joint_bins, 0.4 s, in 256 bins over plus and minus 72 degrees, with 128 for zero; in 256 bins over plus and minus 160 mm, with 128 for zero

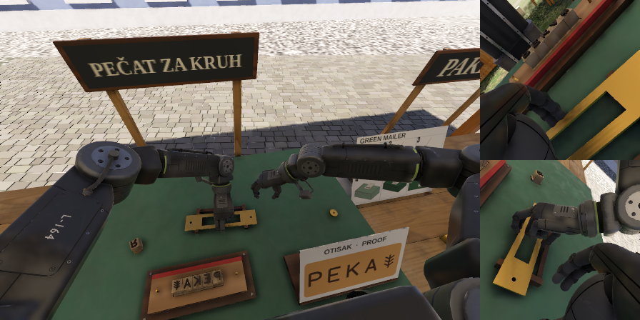R joints 85 64 -106 121 87 -37 -16, 422 -159 112, 0 0 -100, 36 93 0, 40, tips 13 13 104, 20 66 105, 5 66 105, -8 34 56, -18 33 50. L joints 86 0 -126 68 133 -78 -134, 410 -1 23, 0 0 -100, 99 -11 0, 50, tips 13 -8 104, 20 -70 106, 5 -70 105, -8 -33 50, -18 -33 45. Torso joints 800. Base. Camera 133 -17 610, 68 -13 -73, -19 -98 0

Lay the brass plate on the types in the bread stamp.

128 128 128 128 128 128 128 127 128 128 128 128 128 128 128 128 128 128 128 128 128 128 128 135 136 130 143 128 130 134 110 128 128 128 128 128 128 128 128 128 128 127 127 128 127 127 128 128 128 128
